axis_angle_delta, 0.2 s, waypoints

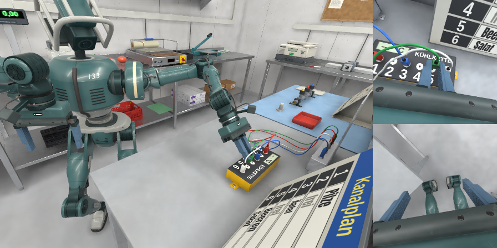R 416 8 144, 0 0 -100, 0 -100 0, 110. L 459 586 86, 60 38 -71, 53 -85 -1, 14. Base. Camera 889 270 465, -85 19 -49, 19 98 6

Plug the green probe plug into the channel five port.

right position: 0.0 0.0 0.0
left position: 0.0 0.0 -0.2; rotation: -0.89 0.06 0.45 0.1; gripper: 0.0
base: 0.0 0.0 0.0
